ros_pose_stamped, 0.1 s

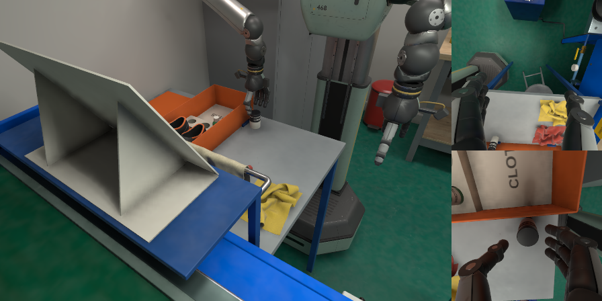R 359 -194 96, 0 0 -100, -100 0 0, 62, tips 0 -41 145, 23 39 146, 0 39 147, -23 39 147. L 521 313 215, 0 -1 -100, 100 1 0, 126, tips 0 76 145, 23 -74 147, 0 -74 147, -23 -74 147. Base. Camera 1274 372 711, -62 -49 -61, -59 80 -5
right_pose: {position: {x: 0.3589, y: -0.1938, z: 0.0964}, orientation: {x: -0.706, y: 0.708, z: 0.000, w: 0.000}}
right_gripper: {position: 0.0621}
right_thumb: {thumb_x: 0.0000, thumb_y: -0.0406, thumb_z: 0.1452}
right_index: {index_x: 0.0230, index_y: 0.0391, index_z: 0.1465}
right_middle: {middle_x: 0.0000, middle_y: 0.0392, middle_z: 0.1468}
right_ring: {ring_x: -0.0230, ring_y: 0.0390, ring_z: 0.1468}
left_pose: {position: {x: 0.5210, y: 0.3134, z: 0.2147}, orientation: {x: 0.705, y: 0.710, z: -0.004, w: 0.003}}
left_gripper: {position: 0.1261}
left_thumb: {thumb_x: 0.0000, thumb_y: 0.0757, thumb_z: 0.1449}
left_index: {index_x: 0.0230, index_y: -0.0741, index_z: 0.1465}
left_middle: {middle_x: 0.0000, middle_y: -0.0741, middle_z: 0.1465}
left_ring: {ring_x: -0.0230, ring_y: -0.0741, ring_z: 0.1465}
base: {forward: 0.0000, left: 0.0000, turn_left: 0.000}

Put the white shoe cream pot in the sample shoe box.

right_pose: {position: {x: 0.3586, y: -0.1940, z: 0.0818}, orientation: {x: -0.706, y: 0.708, z: 0.000, w: 0.002}}
right_gripper: {position: 0.0575}
right_thumb: {thumb_x: 0.0000, thumb_y: -0.0386, thumb_z: 0.1452}
right_index: {index_x: 0.0230, index_y: 0.0373, index_z: 0.1465}
right_middle: {middle_x: 0.0000, middle_y: 0.0372, middle_z: 0.1468}
right_ring: {ring_x: -0.0230, ring_y: 0.0371, ring_z: 0.1468}
left_pose: {position: {x: 0.5209, y: 0.3134, z: 0.2149}, orientation: {x: 0.705, y: 0.710, z: -0.005, w: 0.003}}
base: {forward: -0.0001, left: 0.0000, turn_left: 0.000}
